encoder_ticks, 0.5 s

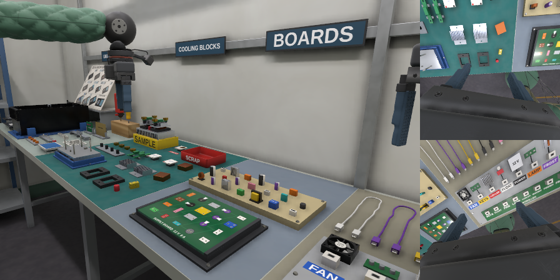R joints 106 27 -87 98 -75 98 -108, 740 8 231, 0 0 -100, 0 -100 0, 110. L joints 31 115 -25 114 113 -89 11, 490 674 222, 0 0 -100, -1 -100 0, 83. Torso joints 467. Camera 332 -116 308, 48 85 -23, 87 -49 1
3253,2355,1061,3162,1199,3164,825,110,2403,3361,1767,3344,3336,1036,2176,83,467

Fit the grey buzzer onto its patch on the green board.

3253,2355,1061,3162,1199,3164,825,110,2257,3263,1954,3358,3287,994,2166,24,466
